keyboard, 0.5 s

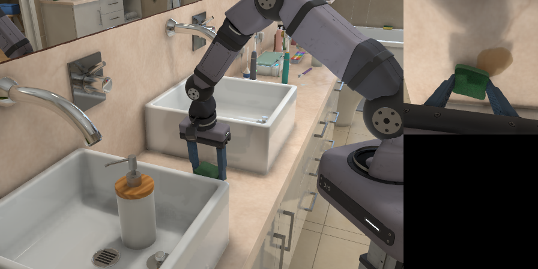R 18 594 970, 9 98 16, -88 1 47, 72. Camera 1473, 0 44 90, 100 1 0

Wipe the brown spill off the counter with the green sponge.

> a19 f18 s58 x2
